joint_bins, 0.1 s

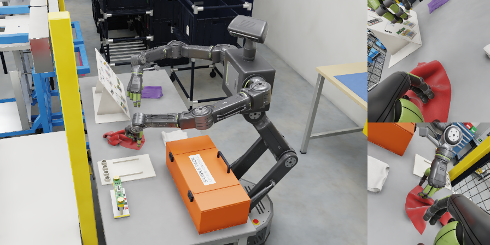R joints 85 36 -79 76 104 -65 -34, 571 -121 143, 0 0 -100, 34 94 0, 39, tips 15 20 124, 24 74 125, 6 74 126, -10 40 66, -21 39 59. L joints 81 17 -95 45 124 -59 -66, 612 72 26, 0 0 -100, -15 99 0, 36, tips 15 -21 124, 24 -72 125, 6 -73 125, -10 -40 67, -22 -39 59. Torso joints 419. Base. Camera 838 1737 1257, -23 -80 -55, -97 25 3

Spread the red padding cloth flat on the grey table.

128 128 128 128 128 128 128 106 128 128 128 128 128 128 128 128 128 128 128 128 128 128 128 127 127 128 127 128 129 127 96 128 128 128 128 128 128 128 128 128 128 128 128 128 128 128 128 128 128 128
